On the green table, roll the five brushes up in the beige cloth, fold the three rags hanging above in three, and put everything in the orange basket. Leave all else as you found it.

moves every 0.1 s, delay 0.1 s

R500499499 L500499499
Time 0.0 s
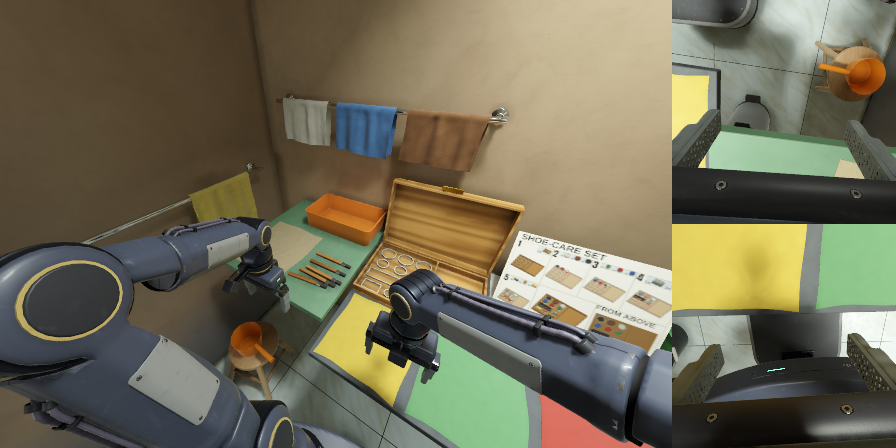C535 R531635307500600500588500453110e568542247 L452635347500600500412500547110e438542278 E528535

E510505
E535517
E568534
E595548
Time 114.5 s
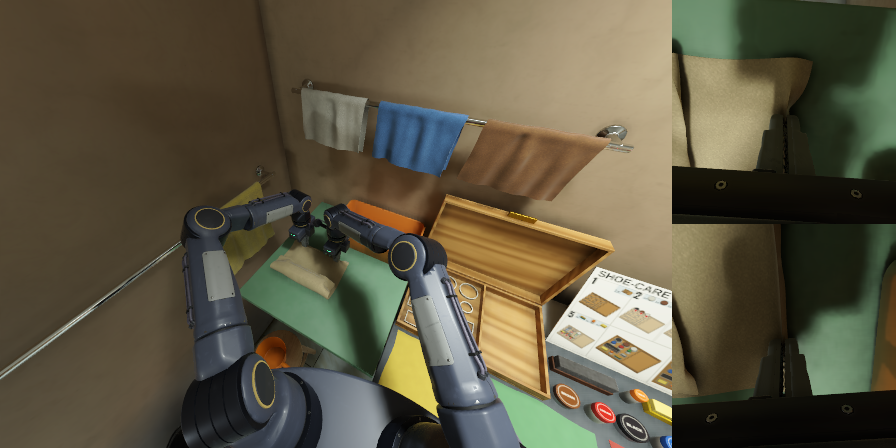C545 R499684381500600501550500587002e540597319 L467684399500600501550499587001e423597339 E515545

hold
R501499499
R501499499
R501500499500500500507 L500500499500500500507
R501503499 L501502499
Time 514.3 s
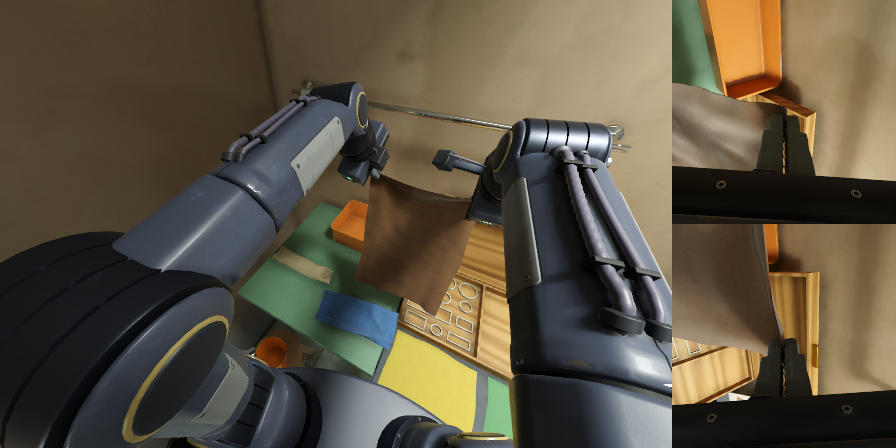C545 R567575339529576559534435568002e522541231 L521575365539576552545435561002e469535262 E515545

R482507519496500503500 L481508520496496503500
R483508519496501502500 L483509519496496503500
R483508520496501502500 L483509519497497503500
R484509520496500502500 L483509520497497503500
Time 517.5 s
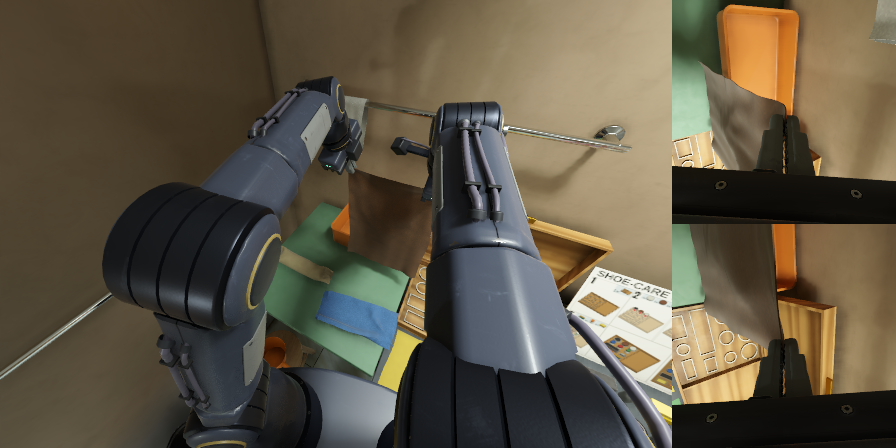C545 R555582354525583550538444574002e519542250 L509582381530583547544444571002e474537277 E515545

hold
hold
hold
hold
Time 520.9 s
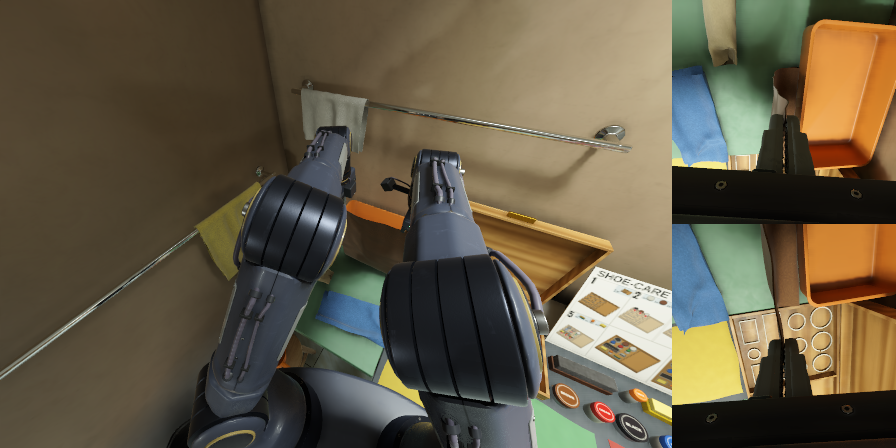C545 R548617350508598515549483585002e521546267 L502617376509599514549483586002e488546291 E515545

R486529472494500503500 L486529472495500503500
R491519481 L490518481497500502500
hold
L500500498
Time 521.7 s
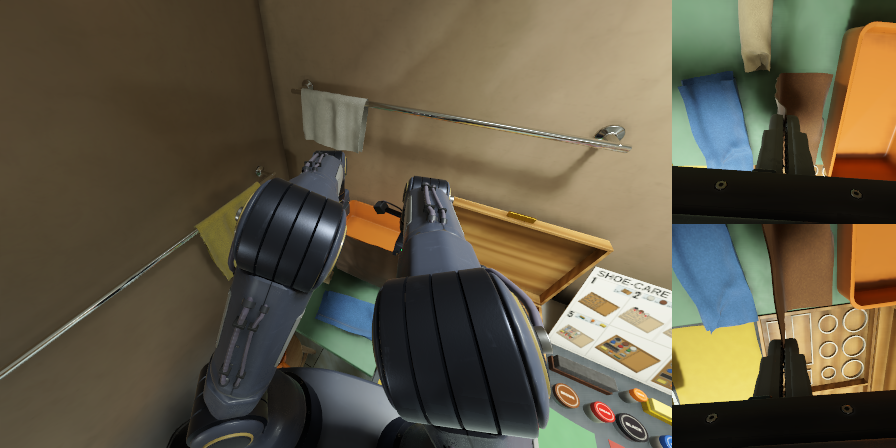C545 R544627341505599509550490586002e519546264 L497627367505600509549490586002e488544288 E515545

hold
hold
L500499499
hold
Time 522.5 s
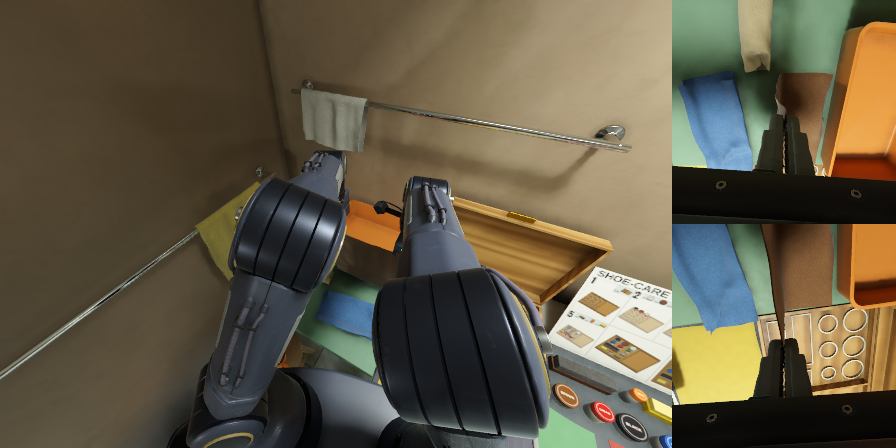C545 R544627341505599509550489586002e519546264 L497627367505600509549490586002e488544288 E515545

hold
hold
hold
hold
hold
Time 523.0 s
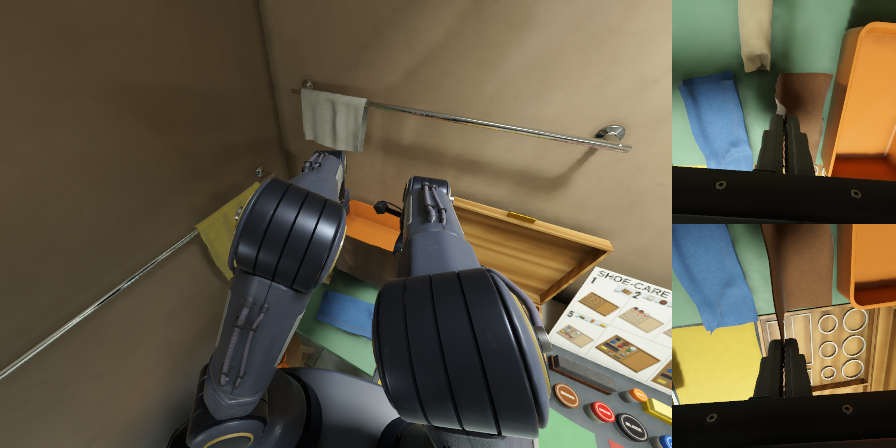C545 R544627341505599509550489586002e519546264 L497627367505600509549490586002e488544288 E515545

hold
Le496499502
Le487496504
Le481495506
Le479495507
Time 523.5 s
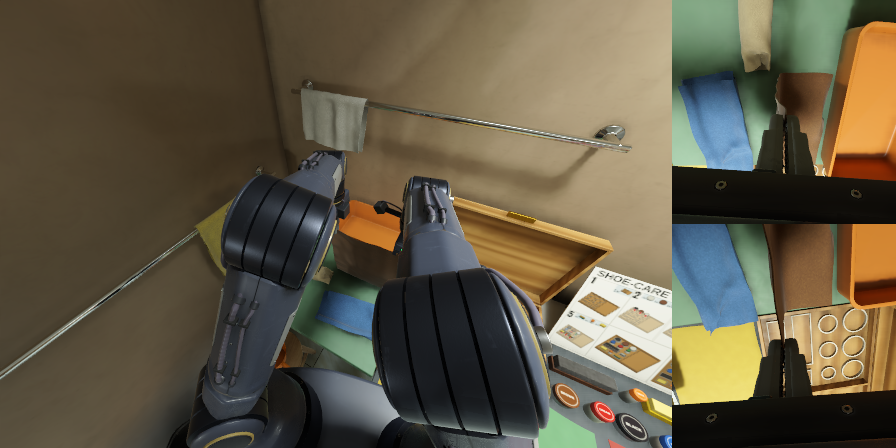C545 R544627341505599509550489586002e519546264 L497627367505600508549490586002e483543289 E515545

R501501501499500501500 L501501501e483497510
R505507506498500502500 L505506506498500501500e495504516
R509512511497500502500 L509512511497500502500e508511522
R511515514 L511516515497500502500
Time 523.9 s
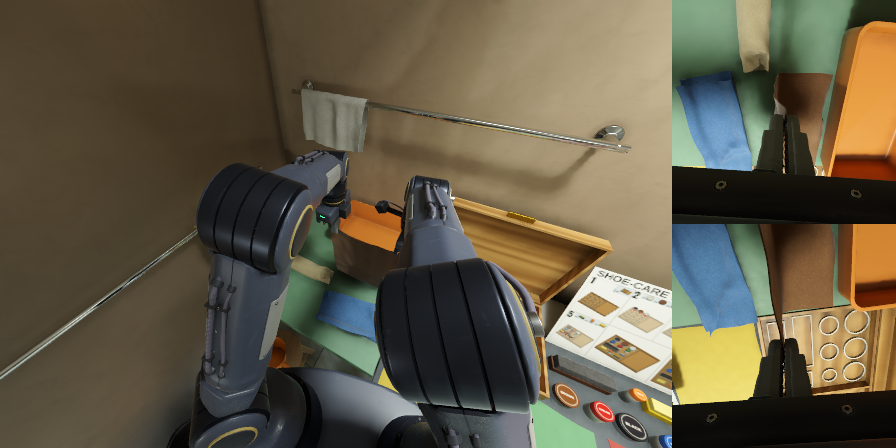C545 R545629343503600507550492586002e520546267 L499629369504600507550492587002e479543293 E515545

R510516514499499501500 L511517515
R510516514 L510516514
R511517515500500500500 L511517515500500500500
R511518516 L511518516
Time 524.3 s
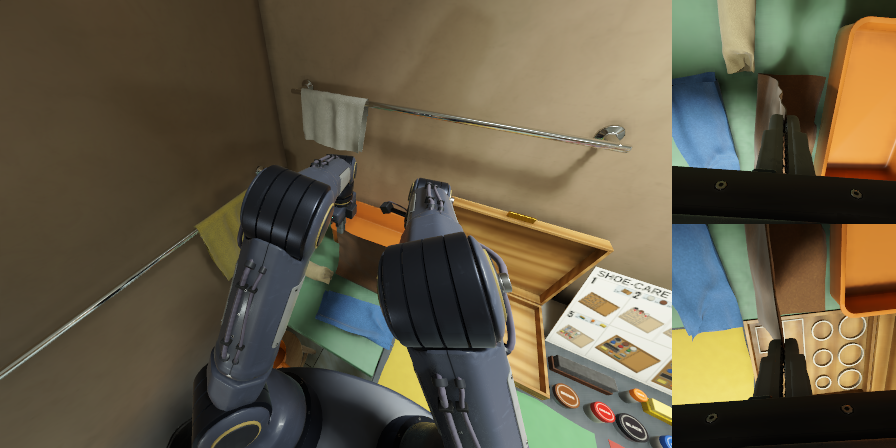C545 R550636349502600506549494587002e522550276 L503637376503600505550495587002e484548301 E515545

R511519516499500501500 L511519516499500500500
R511520516 L511519516
R511520516 L511520516
R511521517500500500500 L511521517500500501500
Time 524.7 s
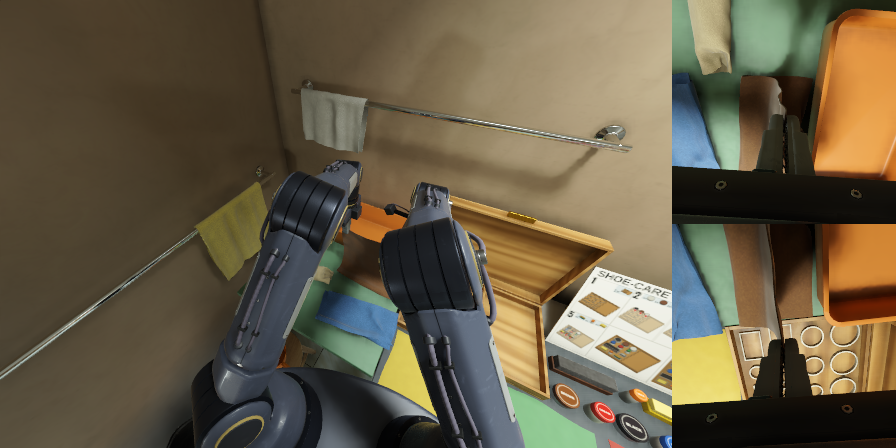C545 R554645357501600504550496587002e524555286 L508645383502600503550496587002e489556309 E515545

R512521517e500524527 L511522517e514526520
R511522517499501501500e483539530 L511522516e513526519
R509520514e466557530 L509519514500500500500e505522518
R505512509e472548521 L506512509
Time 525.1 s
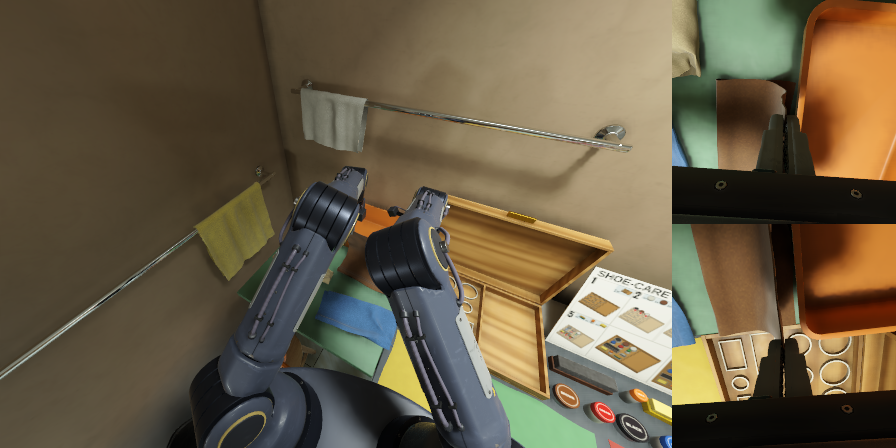C545 R559654364501600503550497586002e522566297 L512654390501600503550497587002e494565317 E515545

R501504504501499500500e487524509
Re499504502 L500499498500500500500
hold
R500499499 L500499499
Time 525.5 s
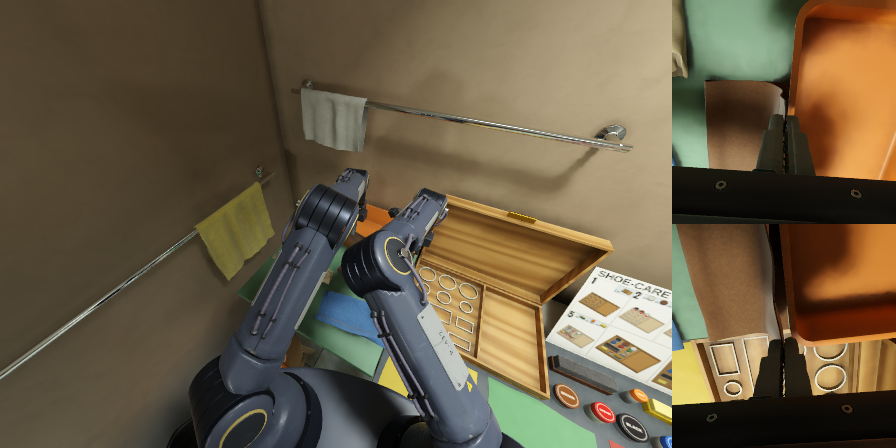C545 R560656366501600504550496587002e515578302 L514656392501600503550497587002e494569320 E515545

hold
hold
hold
hold
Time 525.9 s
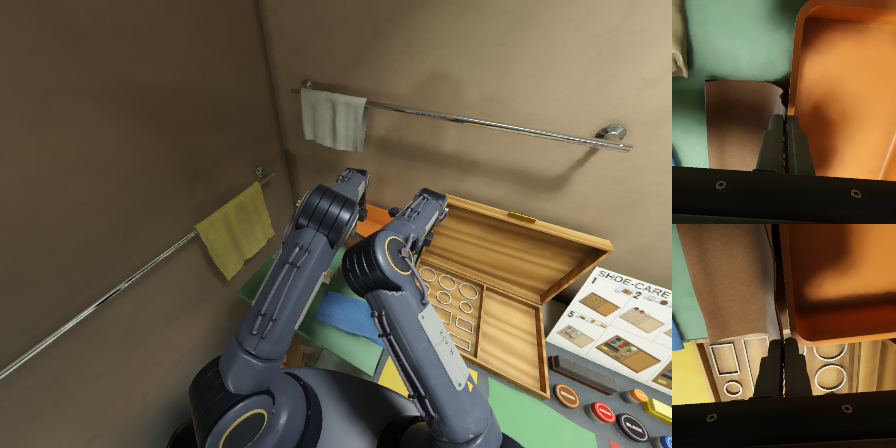C545 R560656366501600503550497587002e515578302 L514656392501600502550497587002e494569320 E515545

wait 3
R499507496502500498500e498497497 L499507496503500499500e495496501
R498514494505500497500e495493493 L498514493505500497500e490491499
R496515490506500496500e491494490 L496515489506500496500e490488496
R495512488506500496500 L495512488506500496500e489488495
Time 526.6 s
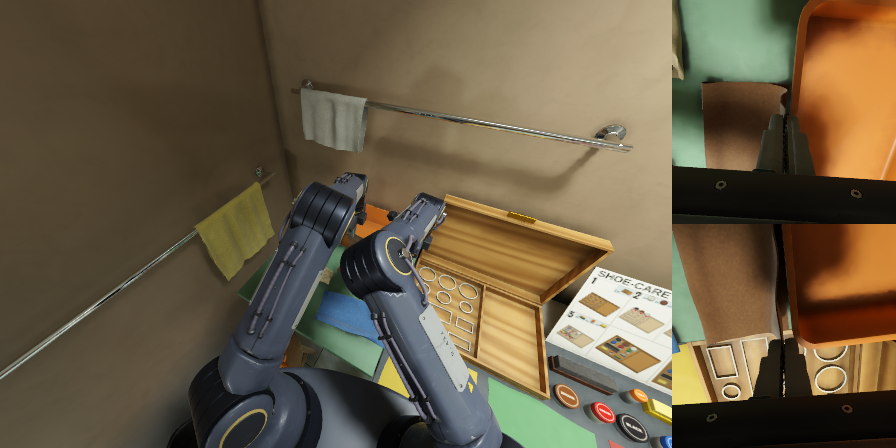C545 R560660365503600507550493586002e514576300 L513660391503600506550493587002e492567319 E515545

R494511485506500497500e489492487 L494511485506500497500e487487495
R493511483506500497500e493488485 L493511483506500497500
R491513481508500496500e489489483 L492513481508500496500
R491515481509500494500e484494481 L492515480509500494500
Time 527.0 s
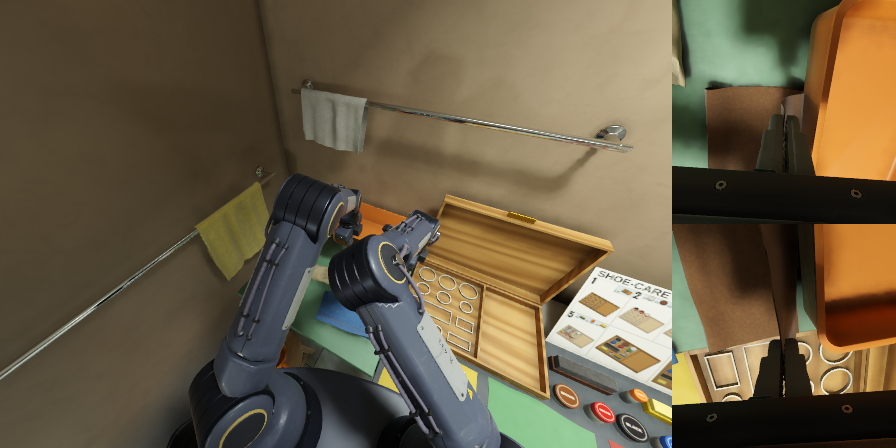C545 R557665359508598516549483585002e510572294 L511665386508599515549483586002e487560316 E515545

R491516482510500494500e483497482 L491515481510500494500
R491517482510500494500e486498484 L491517483510500494500
R492517483509500495500 L493516484509500495500
R493516485508500496500 L493516485508500496500
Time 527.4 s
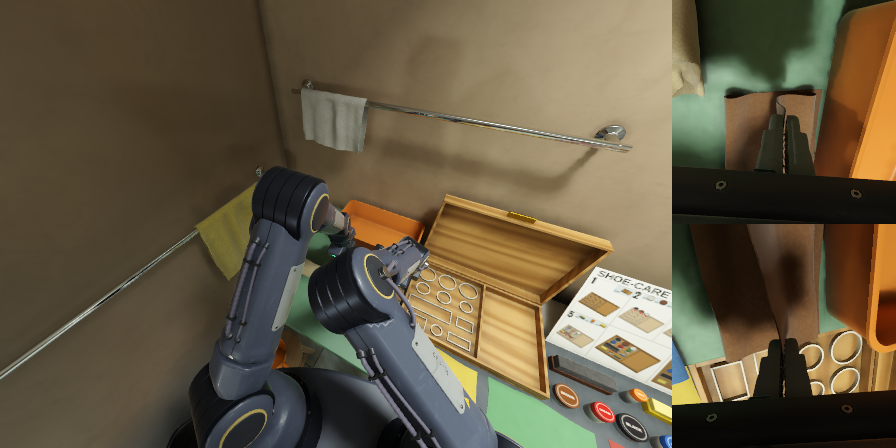C545 R553672352516594529547467582002e503570286 L507672378517594529547467582002e481556314 E515545

R494514488506500496500 L494514488507500496500
R495514489506500496500e498500498 L494514489506500496500
R496512491505500497500e496504500 L496511491505500497500
R497510492504500498500e495506501 L497509493504500498500
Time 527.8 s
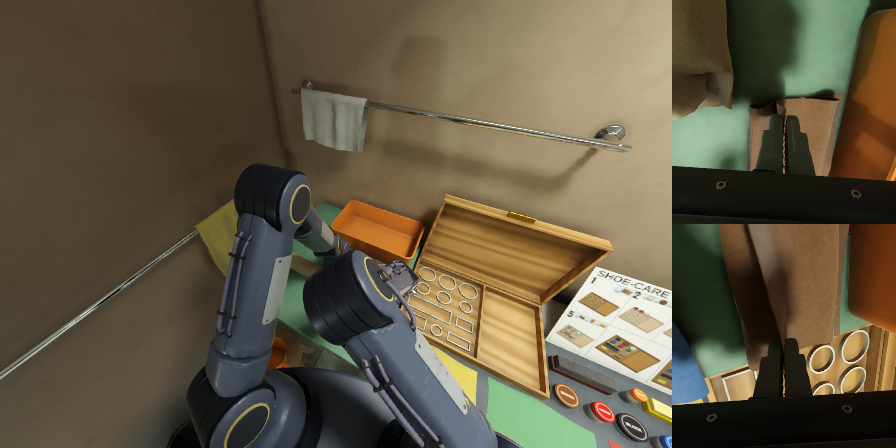C545 R550679347521590539545456578002e502569284 L504679373522590538544456578002e474557318 E515545

R498508495503500499500e491509500 L498508495503500499500
R499507496503500499500e489511499 L499507496503500499500
R500504498502500499500e493508499 L500504497
Re498503500
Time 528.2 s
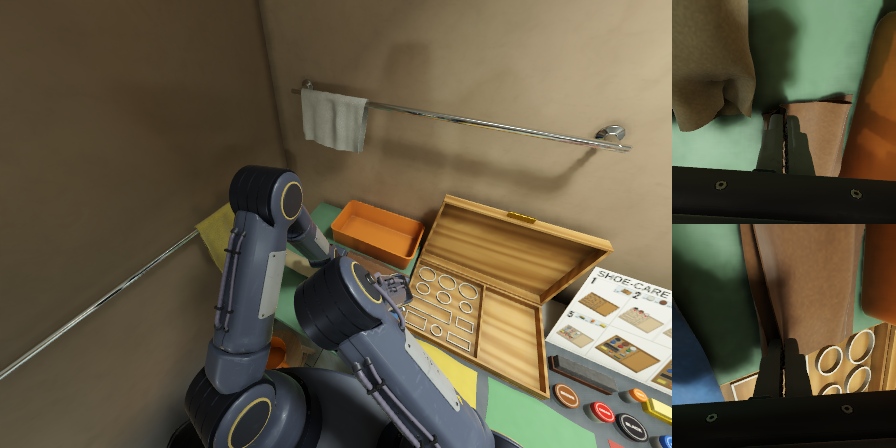C545 R550683345524587543544451575002e499572284 L503683371524587543543451576002e471559322 E515545

hold
R500500499
hold
R500500499500500500511 L500500499500500500511
R500500498 L500499499
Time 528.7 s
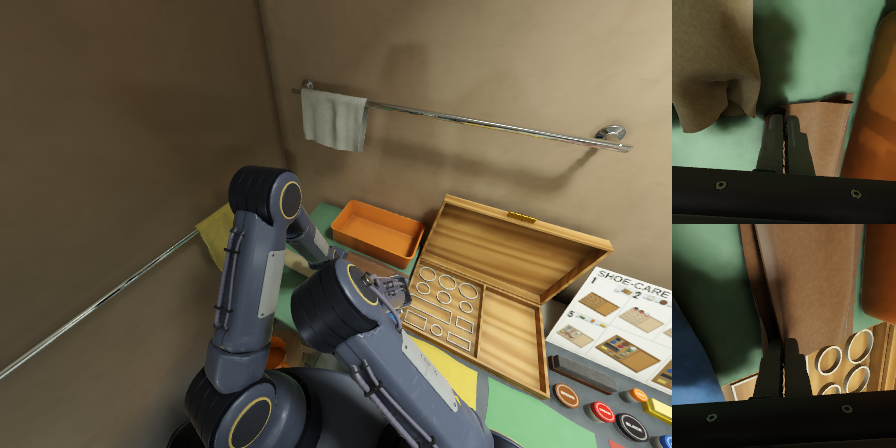C545 R550683345524587544543450575002e499572283 L503683371524587543543450575002e471559322 E515545

R499499497 L500498499
hold
hold
R500499499 L500498498
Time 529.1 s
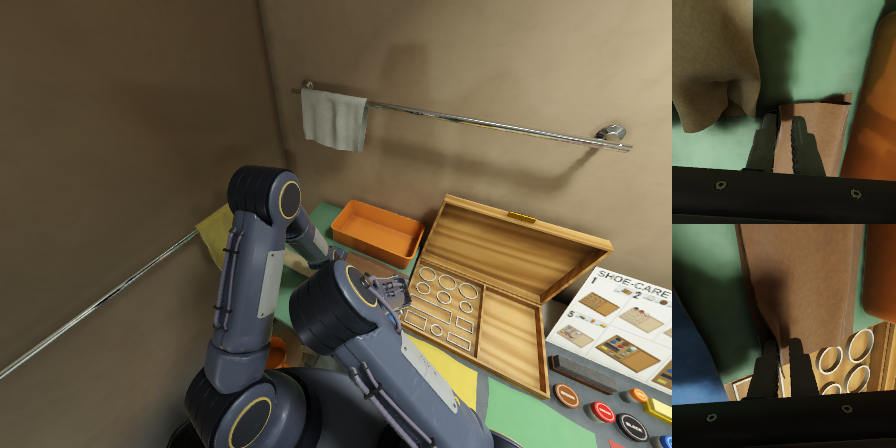C545 R549683344525587544543450575013e498572283 L503683371524587543543450575013e470559322 E515545

R500498498499500501500 L500498497499500500500
R497498492496500503500e514486502 L497497492496500502500
R494496488493500505500e520480501 L495496488493500504500
R492494486492500505500e512484496 L494493485491500505500
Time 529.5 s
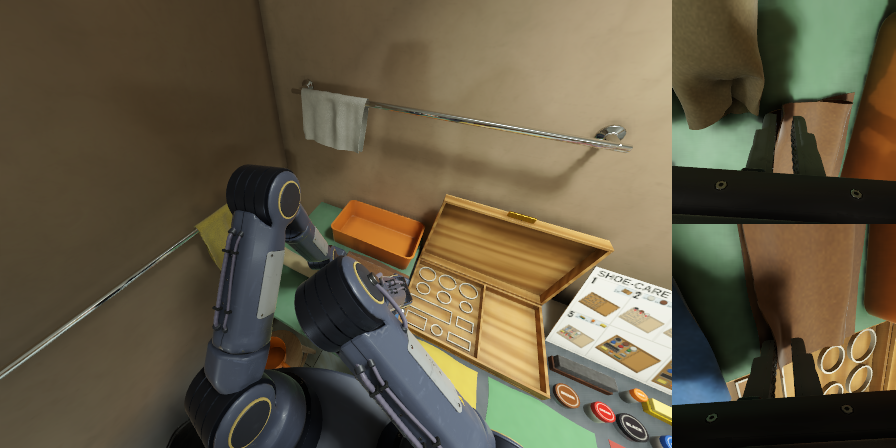C545 R549682343523588541544453576013e501570283 L503682369523588541544453577013e471558321 E515545

R493491487492500505506e498494492 L494490486491500505507
R495487491492500504500e490501490 L495486491492500505500
R496482497493500504512e491502490 L497482497493500504512
R497475502493500504500e493500490 L499476502494500504500
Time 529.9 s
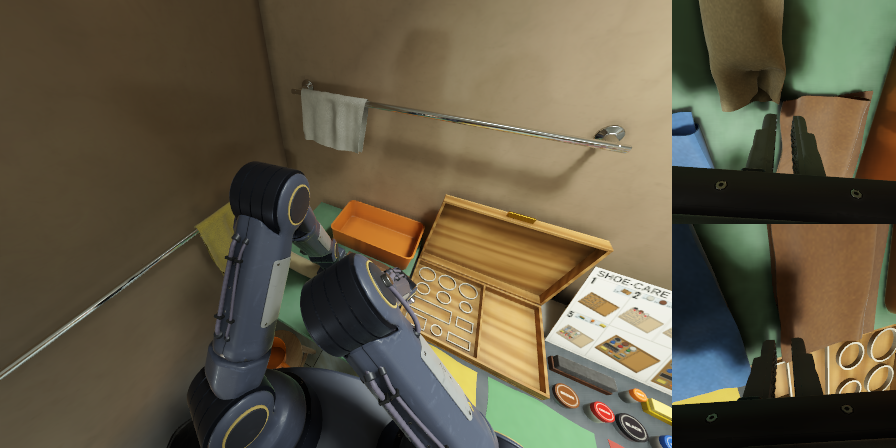C545 R546679338516594531547465581013e502566280 L500679364517594530547466582013e476554314 E515545

R498470505494500503509 L499470505494500504516
R499463509494500503500 L499463509494500504500
R500461512494500503500 L499461512494500503500
R500474508496500502500 L500474508496500502500
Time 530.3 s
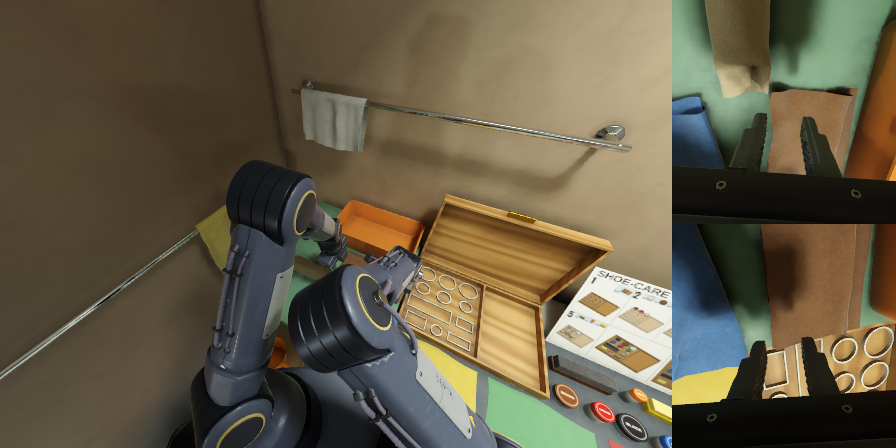C545 R545666341512597521548476584030e500564276 L499666367512597521548476584030e478549306 E515545

hold
hold
hold
hold
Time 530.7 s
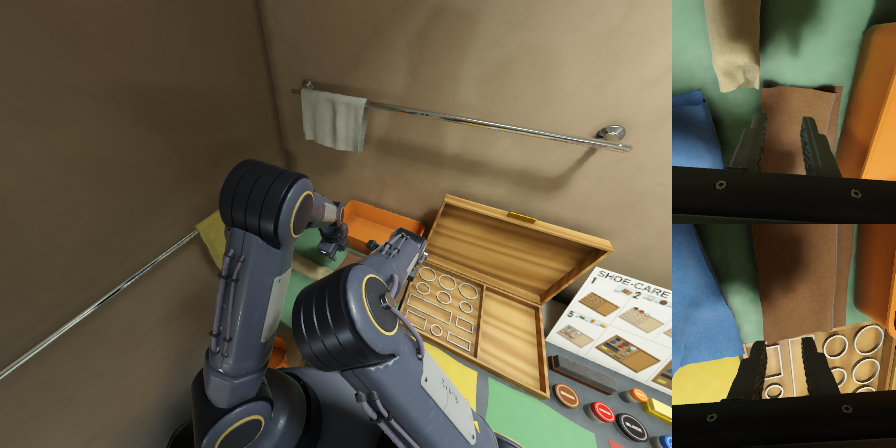C545 R545660343510598518549479585030e501563275 L499660369510598517549480585030e478548304 E515545

hold
hold
R500500499
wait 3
R502485502504500499500 L493490511506499498500
R504471506508499497503 L486480523511497495503
R504464507509498495500 L482475527513497494500
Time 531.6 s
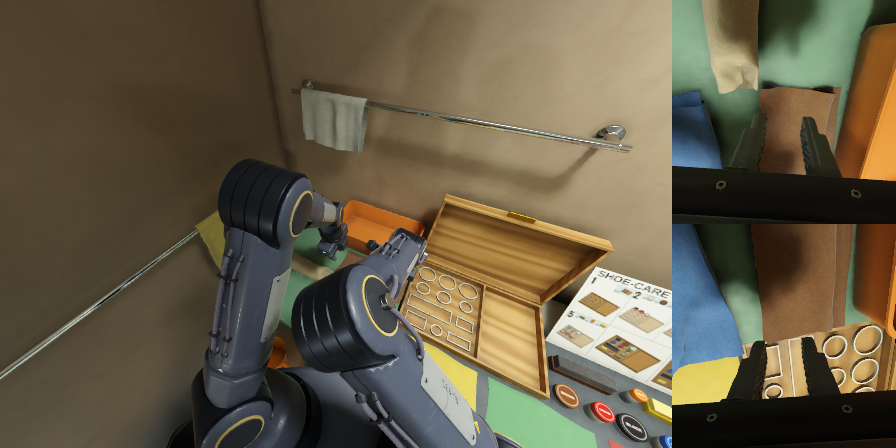C545 R545658343510597520549478584030e501562274 L498659371511597520548477585030e476547304 E515545

R505464507509498495504e494495480 L482476528514497494504
R506464507509498495500e494496480 L482476529514497494500
R506465507509499495500 L482476528514496494500
R505465507510499495500 L482475528514496494500
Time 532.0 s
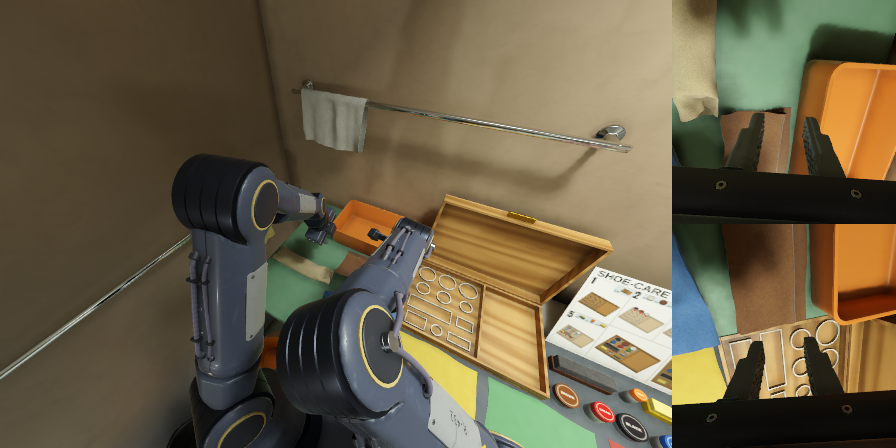C545 R547643347516593533544464582034e500559265 L491649383518590539541457580034e466544302 E515545

R505465507509499495503 L483475527513497494503
R506465507509498495500 L482475527513497493500
R505465507509498495500 L483476527513497494500
R505464507509498495500e498498486 L482475528514497494500
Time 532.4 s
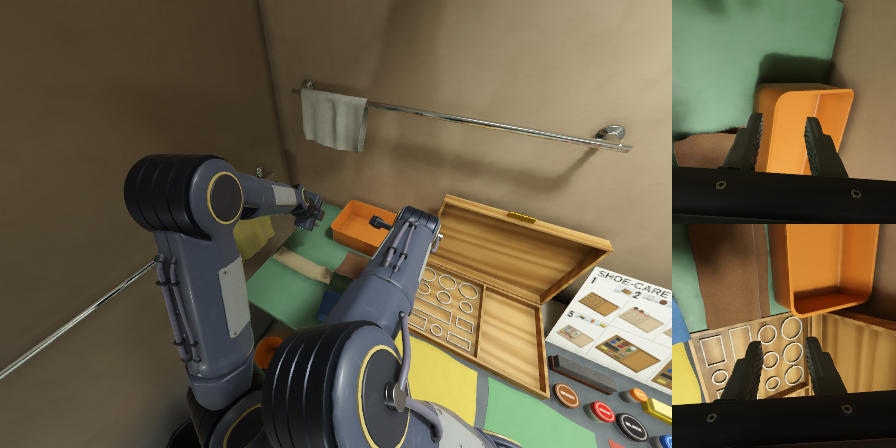C545 R549628350522587545540450577037e499557258 L483639395524579556533439572037e455543302 E515545

R505467506509499496500e499498489 L484476525513497494500
R504479503e509490490 L489484515508498496500
R502492500502500499500e520482492 L497493504
Re525480494 L502498499501500500500
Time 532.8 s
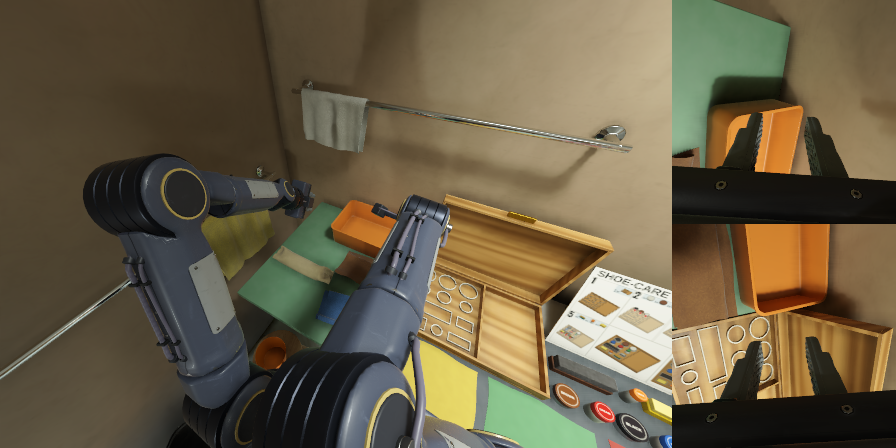C545 R551616353525580555535439571037e501554252 L476630405527567570525426562037e444545303 E515545

Re525481495
Re526483496
R500499499500500500503e526485496 L500499499500500500503
R502490501503499499500e522488494 L496493506503499498500
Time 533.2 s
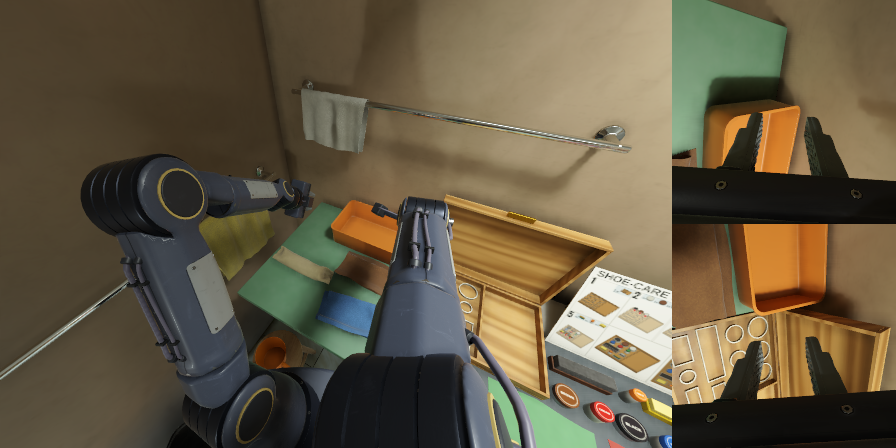C545 R551616353526579555535439571037e511547250 L476630405527566570525425561037e443545303 E515545

R504476504506499497500e512493490 L489483517509498496500
R502476503506499497500 L487482517509498496500
R501487501 L492489509505499498500
hold
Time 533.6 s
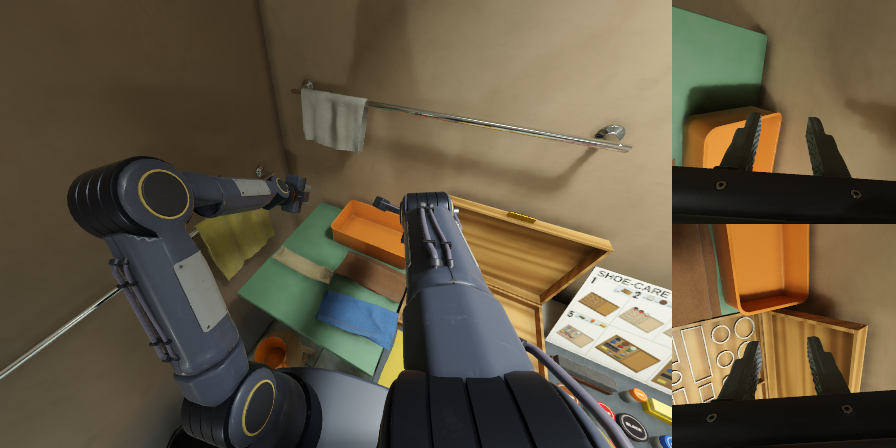C545 R551609354527575560532434568040e517543246 L472625411528559576520419555040e437547304 E515545

hold
hold
hold
hold
hold
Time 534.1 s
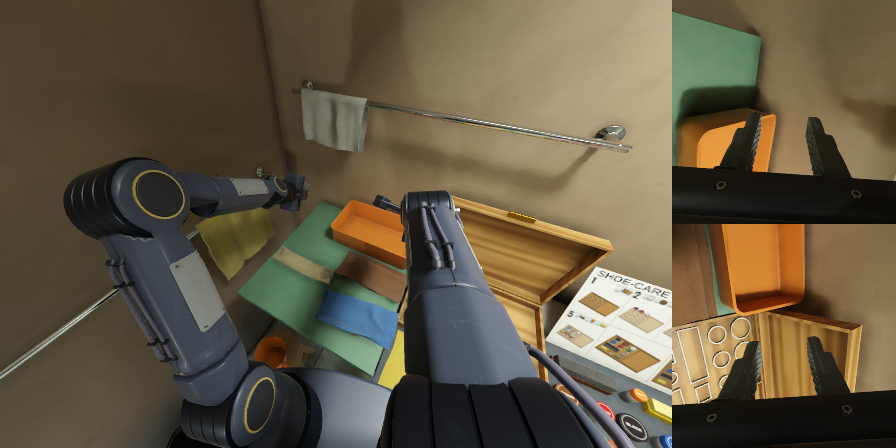C545 R552608355527575561532433567040e517543246 L472624411528558577520419554040e436547304 E515545

L501499498
R502499498
hold
L501499498
R500499499
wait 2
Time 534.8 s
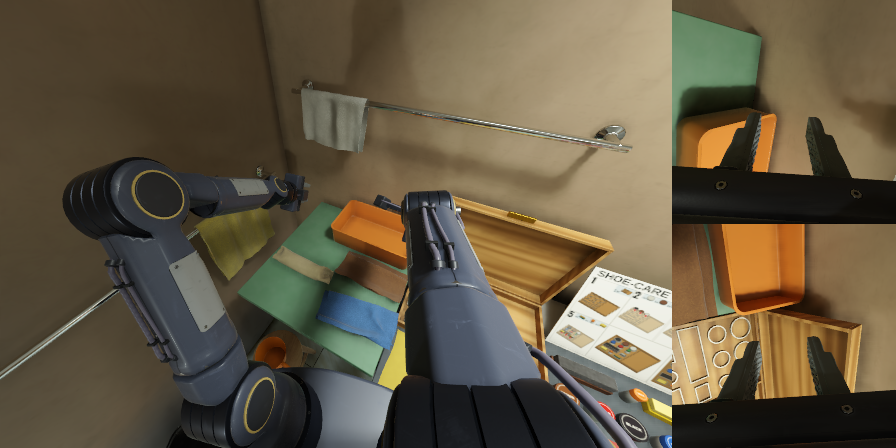C545 R552608355527575561532433567040e517543246 L472624411528558577520418554040e436547304 E515545

R502498499501500500500
R503494499502501501500
R504490499503501502500
R506485499505501503500
R508480500506502504500
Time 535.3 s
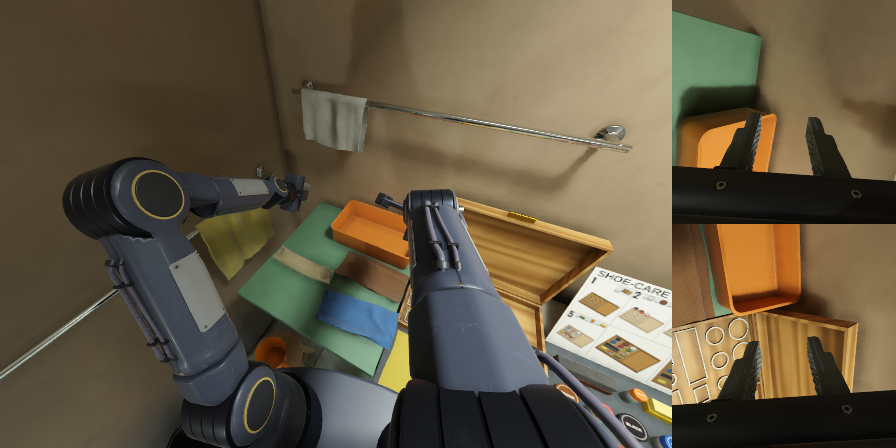C545 R553606355527574562533432566040e518542245 L472624411528558577520419554040e436547304 E515545

R510476499508503505500
R513473499509504506500
R516469498510504507500e512495488
R520466498511504508500e514494487
